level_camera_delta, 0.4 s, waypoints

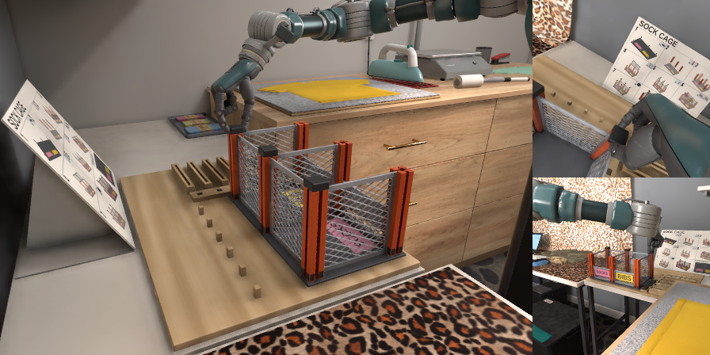R -66 217 802, 8 98 -18, -90 -1 -44, 10, tips 16 30 124, 15 66 125, 6 44 63, -10 42 56, -22 42 51. Base. Camera 401, 0 39 92, 100 1 0

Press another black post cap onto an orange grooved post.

R498500500500500500490t503532487i506469487m500500500r500500501l501500501 B501500500
